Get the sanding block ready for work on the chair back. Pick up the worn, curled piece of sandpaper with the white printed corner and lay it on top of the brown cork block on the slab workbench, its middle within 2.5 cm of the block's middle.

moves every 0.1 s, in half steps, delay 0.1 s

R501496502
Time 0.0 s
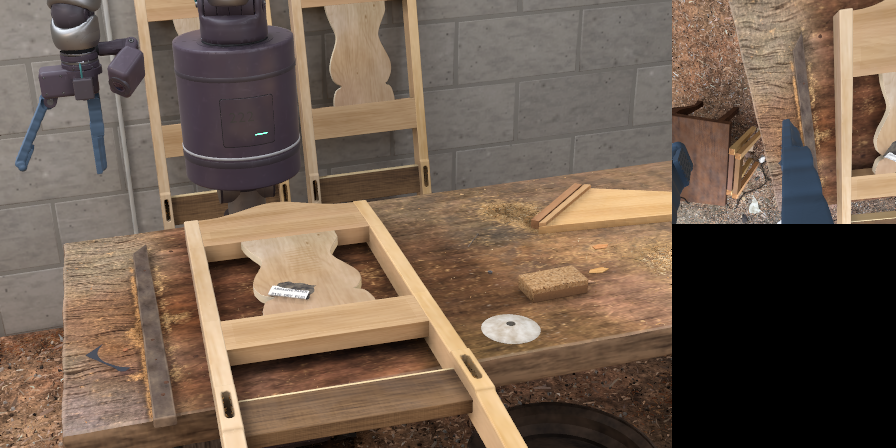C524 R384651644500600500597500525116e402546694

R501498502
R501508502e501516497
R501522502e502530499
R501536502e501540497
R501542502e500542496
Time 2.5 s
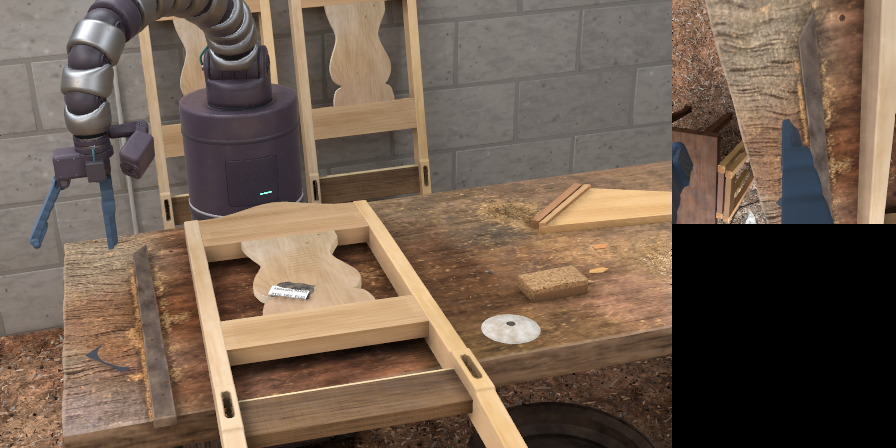C524 R384688644500600500597500525116e402584694

R550488483491506500500
R575484474488510500500
R592482468483514498496
R596482466480514497500
R598482470480516497491
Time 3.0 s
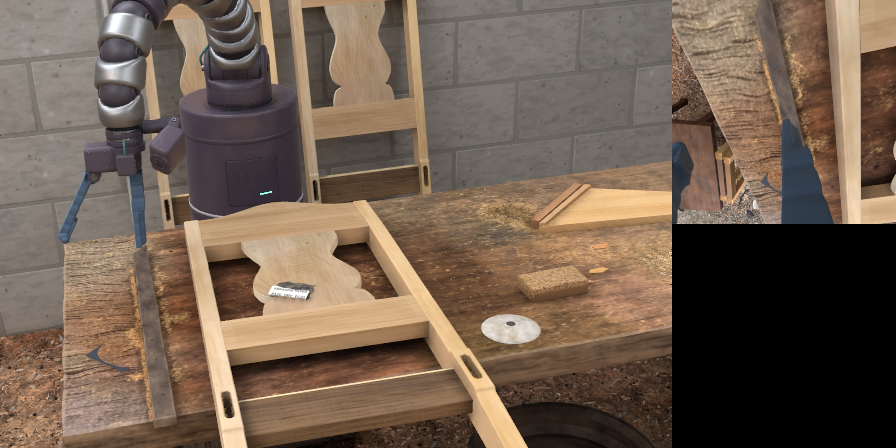C524 R402685637500599489599502516112e410578695

R599480467478518498500
R601484471476518498494
R601484468475518496500
R598486470476516498494
R598486470476516498500
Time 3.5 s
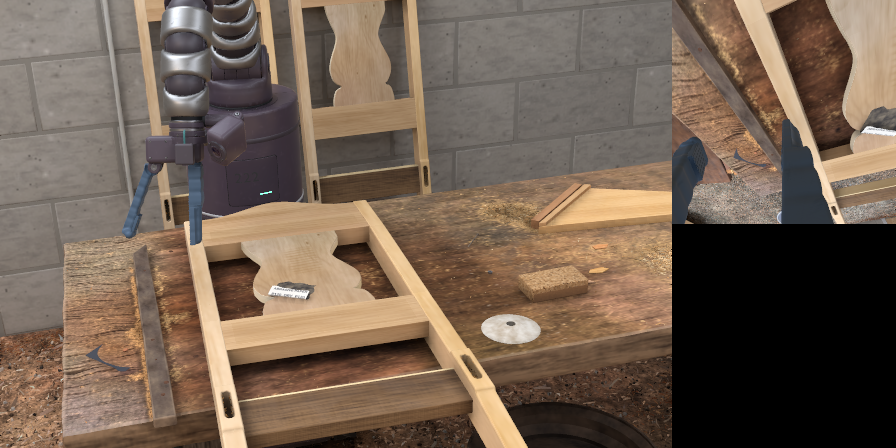C524 R429681628497595470600502499097e429572699

R598490474477518497495
R600490469475518496500
R599492467476516498500
R597496468477516497500
R596500466477516497500
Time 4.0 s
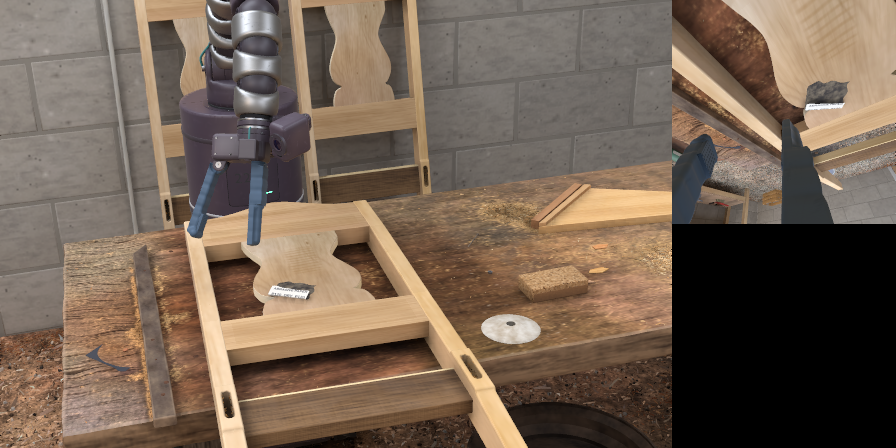C524 R456679619492587451598499482089e455573703

R597506464478516498500
R594510463480512497497
R580520464484508495500
R561526465489506497500
R536528470494502497500
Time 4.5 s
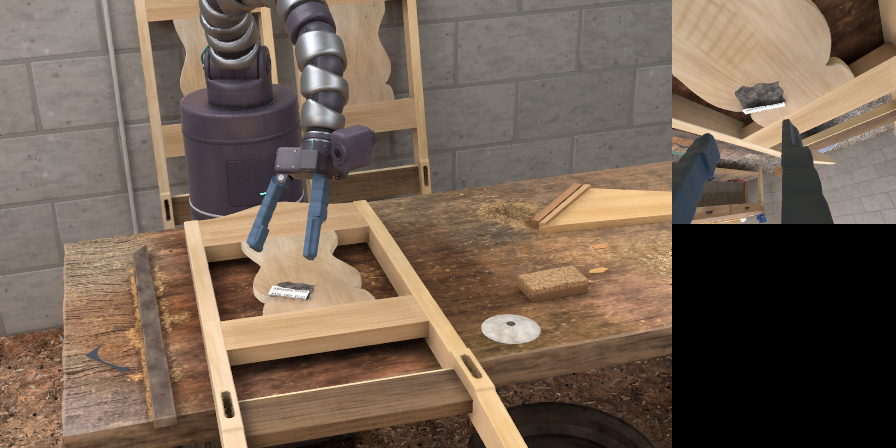C524 R480683609485578439595495470086e476589706

R517522477496500498500
R504512486
R498502497
hold
hold
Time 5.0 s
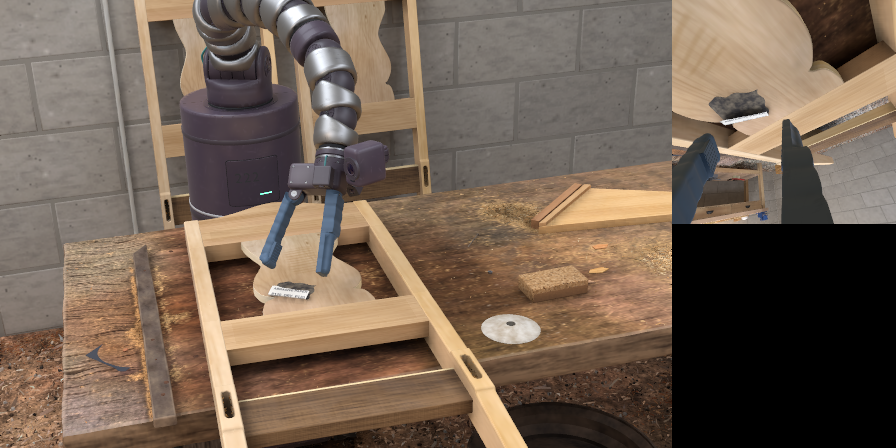C524 R484687605485577438595493469086e475598702

hold
hold
R501494502
R502494503
hold
hold
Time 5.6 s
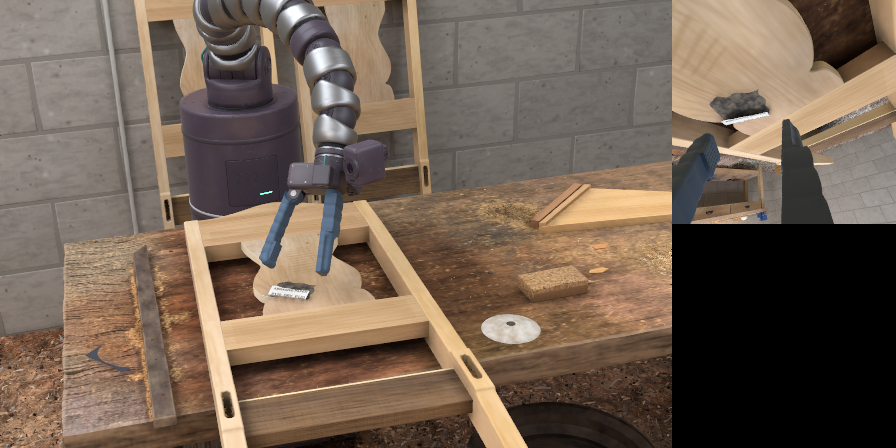C524 R484687605485577438595493469086e475597702

hold
R490506499
R480516497
R480522497499498498500
R486522499
R491520500
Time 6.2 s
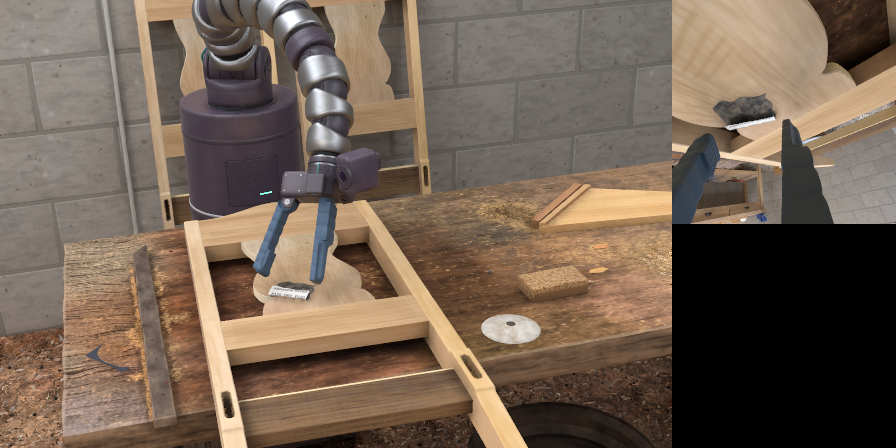C524 R480691604486577437595492470086e474599701

R497514499500500500497
R500508500
R500504500500500500492
R499500503
hold
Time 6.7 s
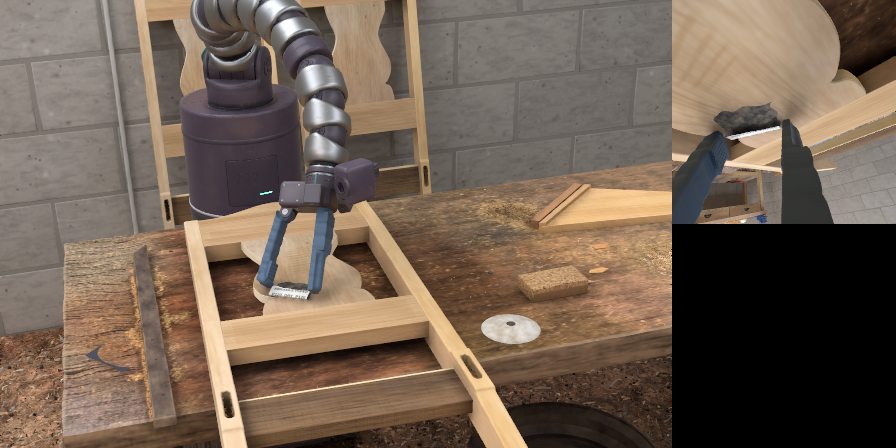C524 R480695604486577438595493470075e472602700

hold
hold
R498496501500500500492
hold
hold
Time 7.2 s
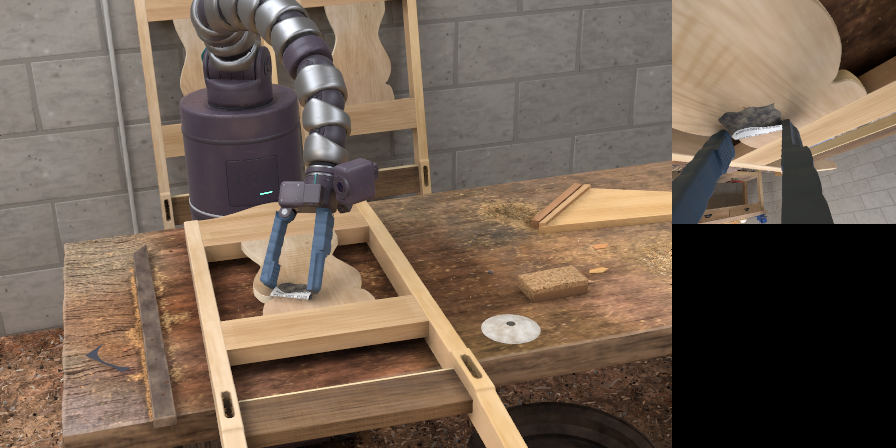C524 R479695604486577438595493470067e472602700

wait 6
R498496501
hold
hold
hold
R499490503
R499480503
R501464502
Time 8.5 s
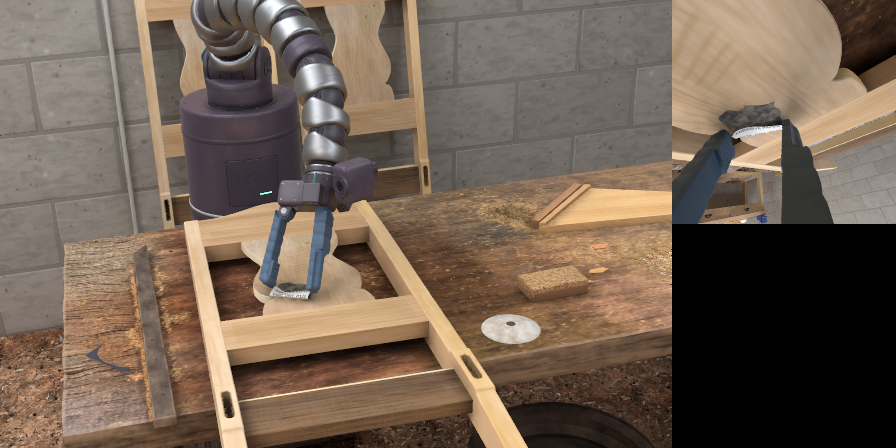C524 R479694604486577438595492470067e472602700

R500454500
R498446501
R498448501
R499466503
hold
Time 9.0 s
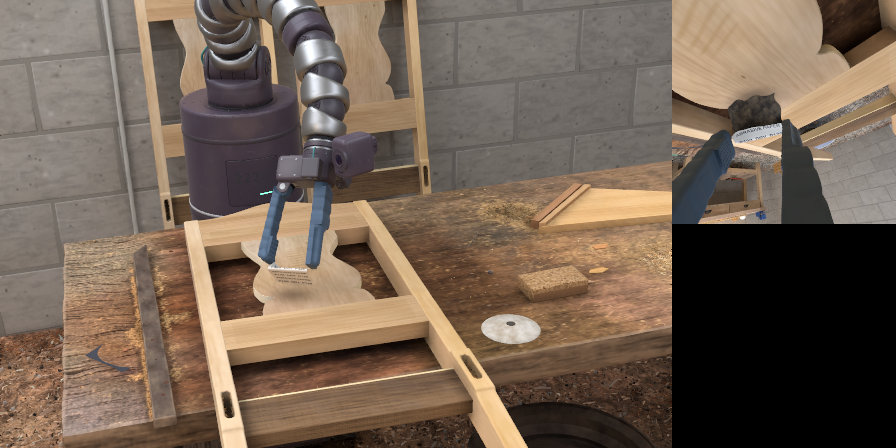C524 R479682604487577437595492470067e474593702

hold
hold
hold
hold
hold
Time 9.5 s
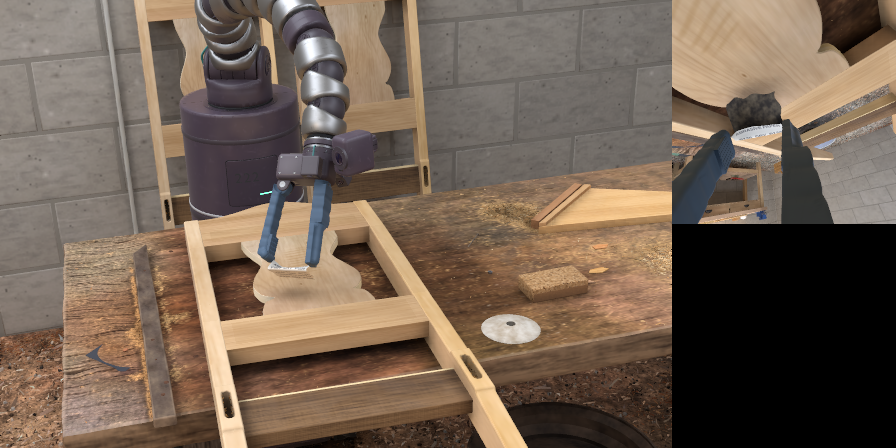C524 R479682604486577438595492470067e474592702

hold
hold
hold
hold
hold
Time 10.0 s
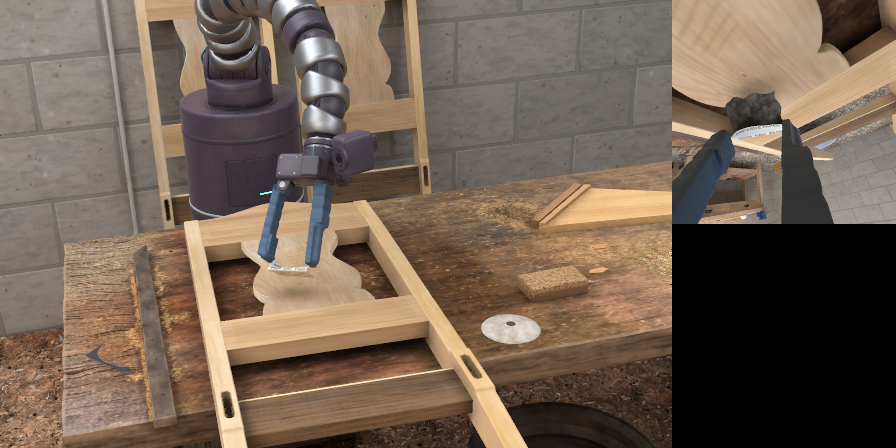C524 R479682604486577438595493470067e474592702

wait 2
R520486507500496500500
R545476514498490501500
R573472519498484501500
R589474523498482501500
R600478526498480501500
R600484526497478499500e529506523
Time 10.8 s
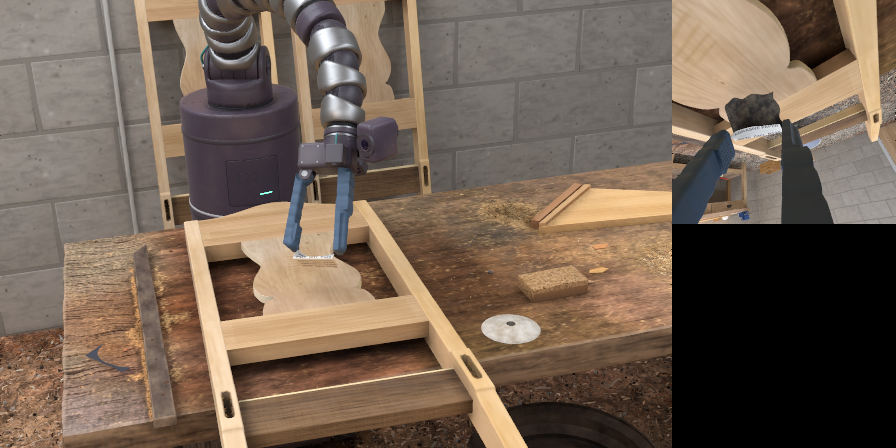C524 R497677608494576435598493482067e483589709

R600488526499476498500
R603490527499474498500
R603494527497474499500
R603498527497472499500
R600500526499472498500
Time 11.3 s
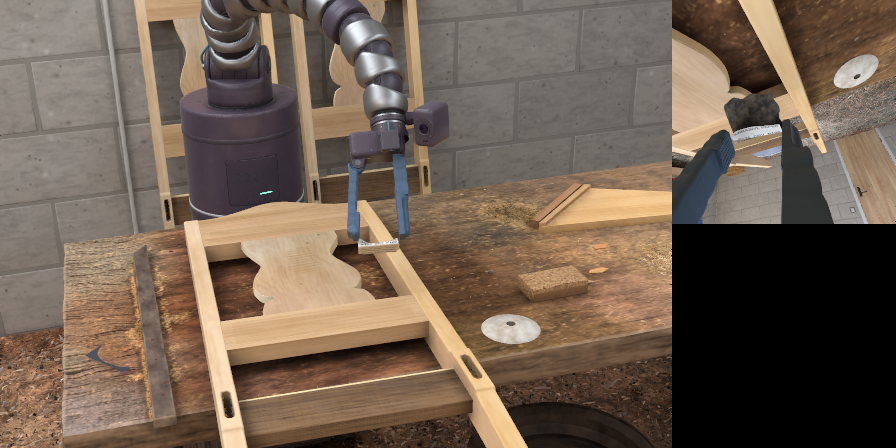C524 R522675615506575434600493502067e489591713

R601502528499474498500
R604502529497472499500
R601504528497472499500
R601506528498474497500
R604508529498474497500
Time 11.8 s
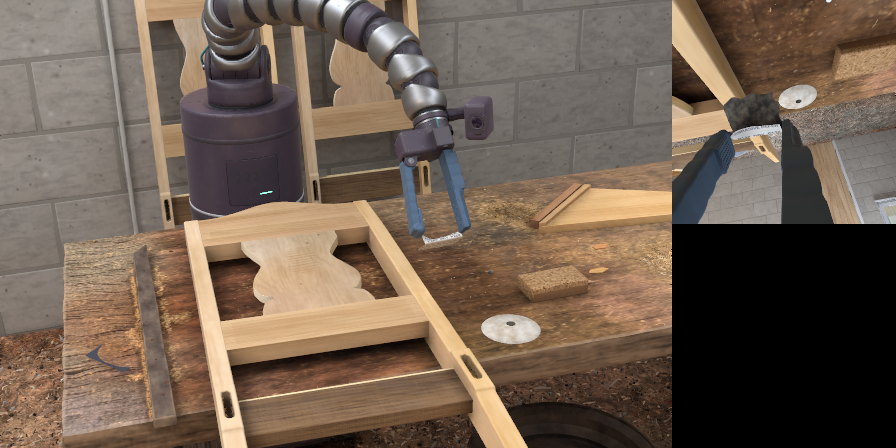C524 R553677623524574437595495529067e496599713

R601510528497474499500
R598514527497476499500
R598518527496476498500
R595516526496478498500
R583520524499484498500
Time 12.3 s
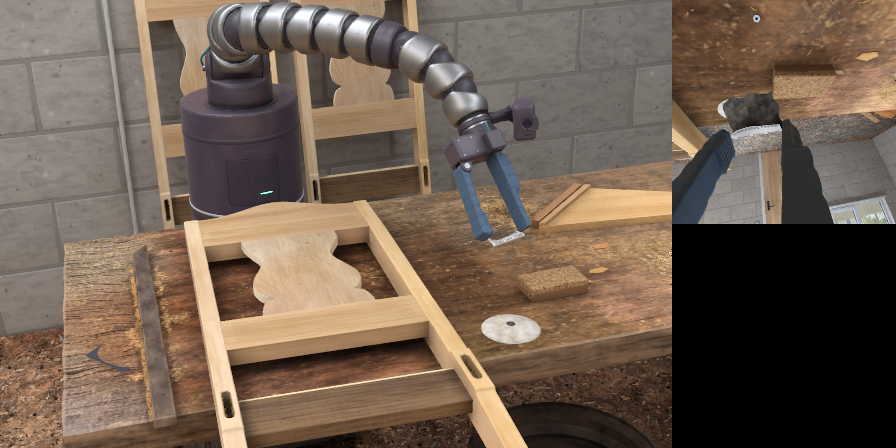C524 R581682631537573443586495550067e506614710

R566520520499488498500
R549514514
R532514512
R517502506
hold
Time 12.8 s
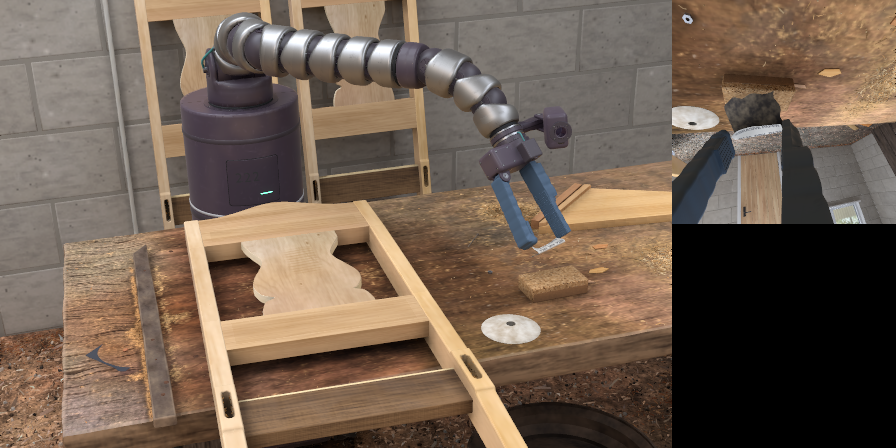C524 R595687635541573446583495556067e514623711

hold
hold
hold
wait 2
R497492499
hold
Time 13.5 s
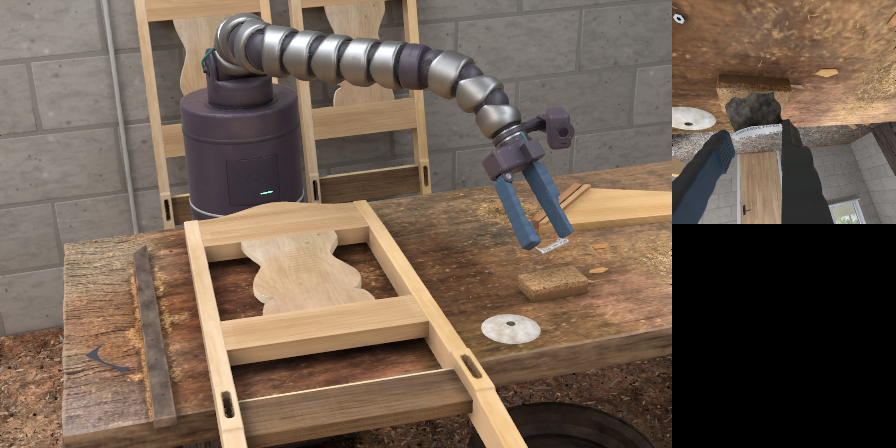C524 R596687635541573445583495556067e515623711

hold
hold
R497496502
R500502496
R507514484499500498500
R510528481
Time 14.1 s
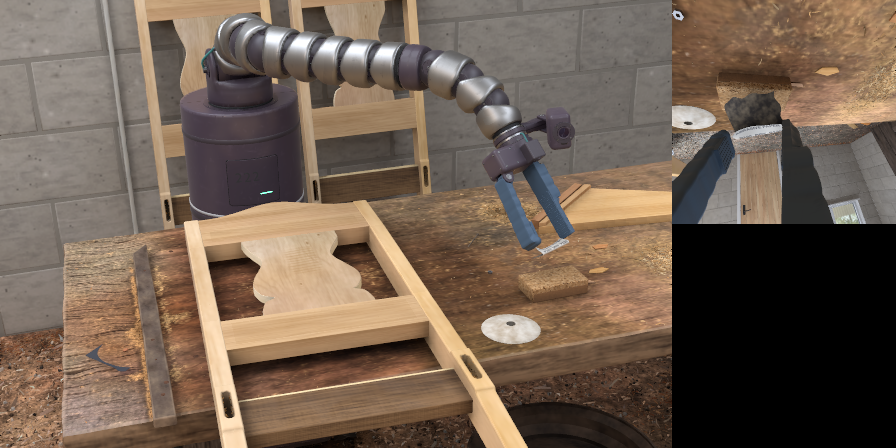C524 R596688634542572445583495556067e515624711

R508540486497498499500e515528494
R507534489e514512497
R506526490e518512499
R502522492e516518500
R502514495e512510500
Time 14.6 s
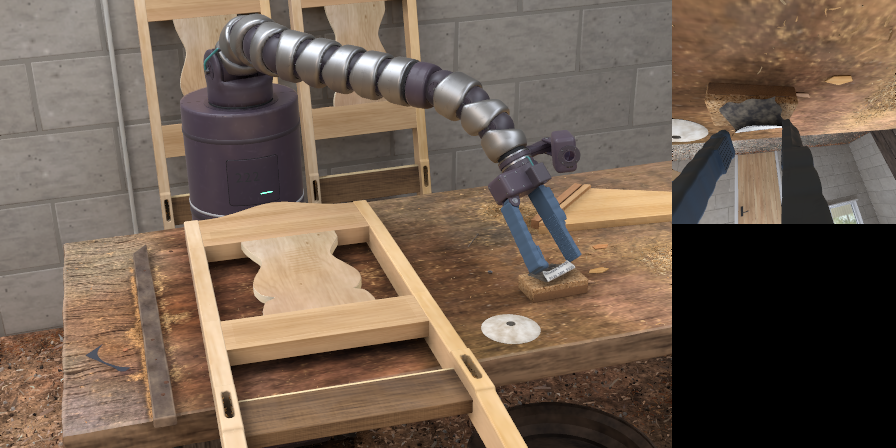C524 R599698629542572445582495557067e519630710

R500504500
R499496503
hold
hold
hold
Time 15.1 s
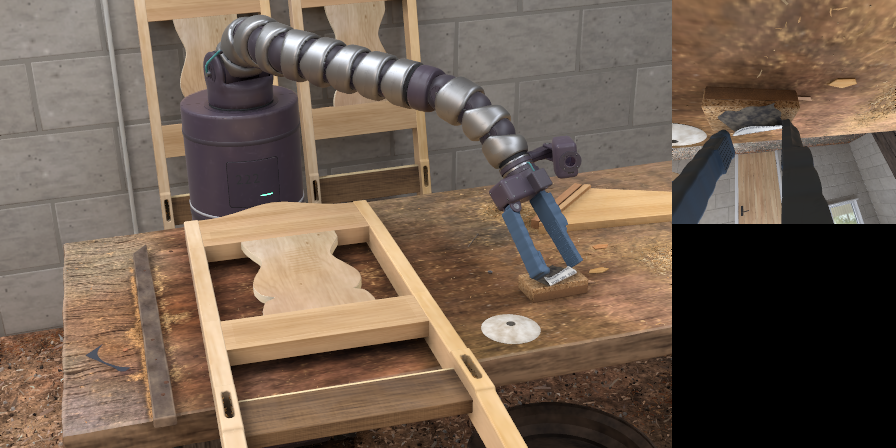C524 R599699629543572445582495557067e521631710

hold
R499496503500500500508
R499496503500500500520
R499494503
R502490503
R500482504
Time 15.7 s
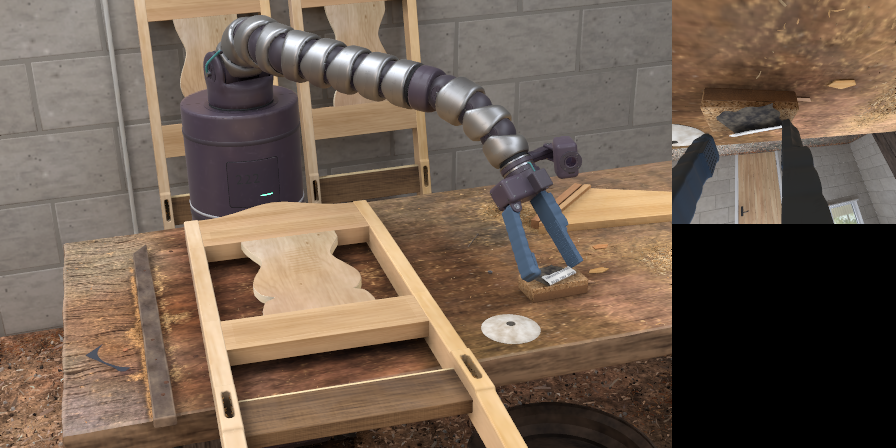C524 R599699629542572445582495557087e521632710

R497472506499500498504
R487452514
R480440525503500501504
R477430536e482414522
R471438542501500502500e481416531
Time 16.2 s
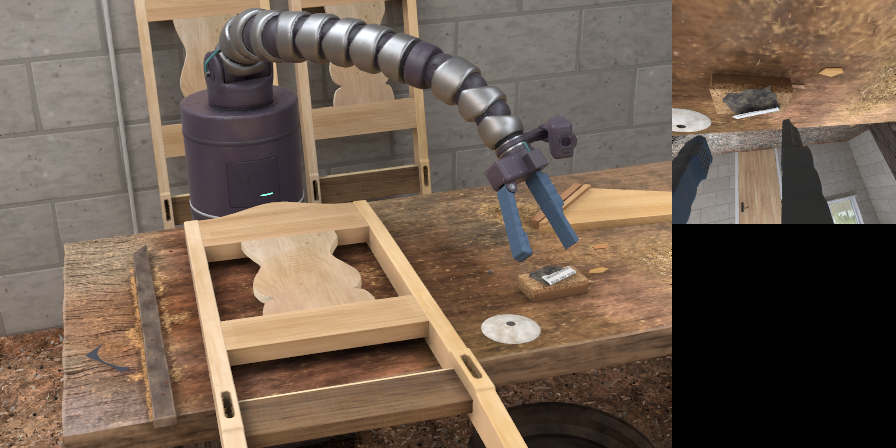C524 R597689633543571444582495557095e519618712

R472448539
R476462534
R485478522
hold
hold
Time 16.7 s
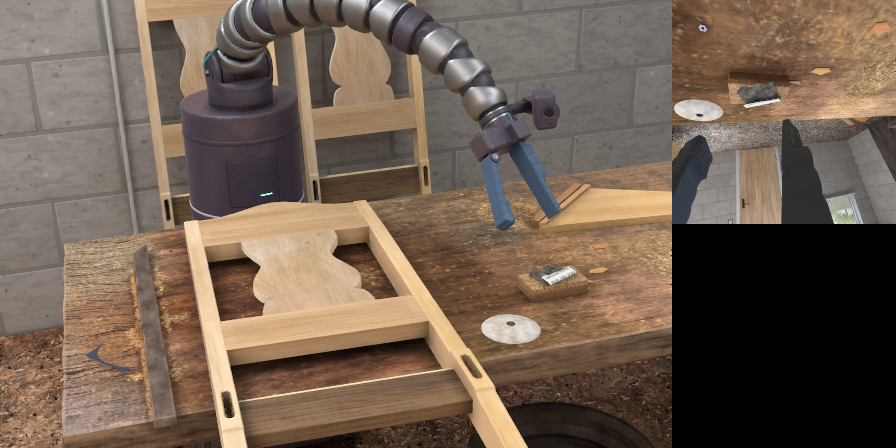C524 R591679641543571444582495557095e516599720

hold
hold
R498496504
hold
R498496504
hold
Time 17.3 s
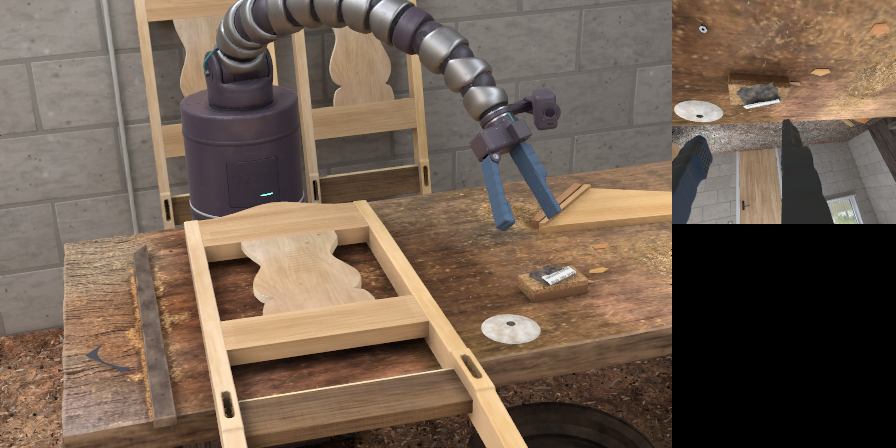C524 R591680641543572445582495557095e516599720

R499496503
hold
hold
hold
hold
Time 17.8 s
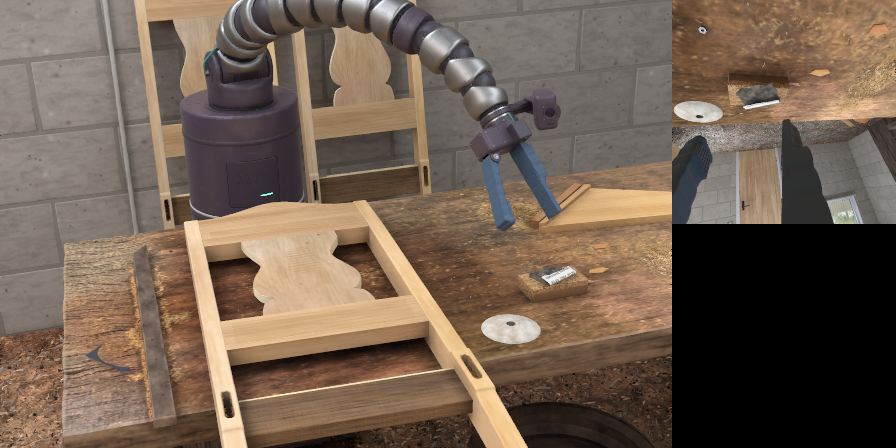C524 R591680641542572445582495557095e516599720

hold
hold
hold
hold
hold
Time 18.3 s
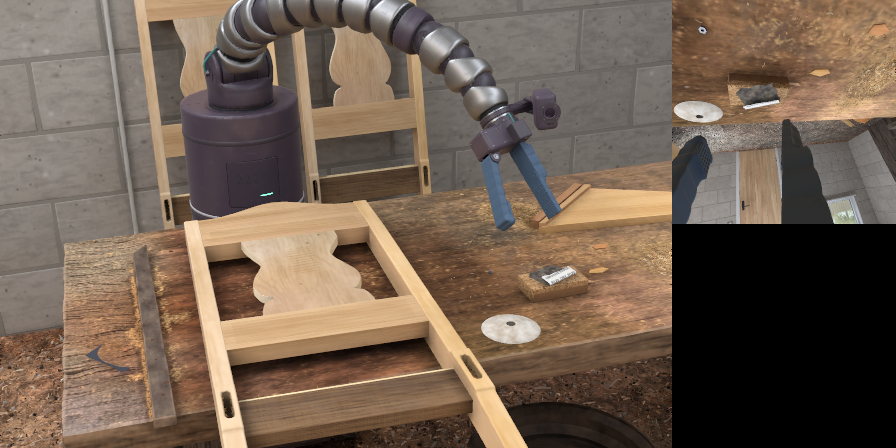C524 R591680641543572445582495557095e516599720

done
